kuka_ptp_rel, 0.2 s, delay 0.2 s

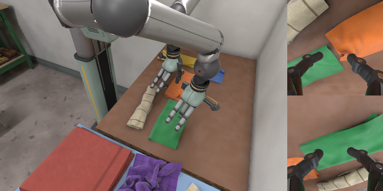R joints 108 31 -126 100 -63 16 -95, 513 -190 892, -10 2 -99, -32 -95 1, 44, tips 0 -31 145, 23 103 129, 0 30 147, -23 103 129. L joints 99 4 -108 112 -70 -3 75, 393 -43 890, 7 -3 -100, 54 84 2, 44, tips 0 32 145, 23 -101 131, 0 -30 146, -23 -101 131. Torso joints 733. Base. Camera 565 -669 1429, -33 63 -70, 89 45 -2

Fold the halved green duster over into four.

R: PTP_REL {A1 -0.30, A2 -1.02, A3 -1.02, A4 -0.95, A5 0.47, A6 0.47, A7 -4.98}
R: GRIP(43.4)
L: PTP_REL {A1 -1.39, A2 -3.92, A3 0.81, A4 -4.02, A5 -1.17, A6 -0.65, A7 7.73}
L: GRIP(44.5)
SET_torso({t1 1.3})
